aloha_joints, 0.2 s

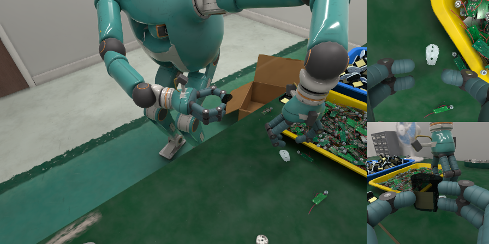R joints 99 -13 -47 39 130 -42 3, 410 438 127, -28 96 -1, 96 28 -1, 25, tips 0 -23 129, 12 19 131, -12 19 131. L joints -41 103 58 80 -69 78 114, 403 610 58, 2 -8 -100, -56 82 -8, 31, tips 0 25 130, 12 -23 131, -12 -23 130. Torso joints 329. Camera 889 628 545, -60 -42 -68, -51 86 -8
[-0.721, 1.790, 1.010, 1.392, -1.209, 1.362, 1.994, 0.25, 0.000, 0.025, 0.130, 0.012, -0.023, 0.131, -0.012, -0.023, 0.130, 1.736, -0.221, -0.820, 0.683, 2.272, -0.734, 0.052, 0.20, 0.000, -0.023, 0.129, 0.012, 0.019, 0.131, -0.012, 0.019, 0.131, 0.329]

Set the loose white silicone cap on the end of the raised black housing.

[-0.741, 1.808, 0.980, 1.415, -1.264, 1.312, 2.048, 0.25, 0.000, 0.025, 0.130, 0.012, -0.023, 0.131, -0.012, -0.023, 0.131, 1.735, -0.221, -0.821, 0.685, 2.271, -0.733, 0.053, 0.08, 0.000, -0.020, 0.128, 0.012, 0.017, 0.129, -0.012, 0.015, 0.129, 0.329]
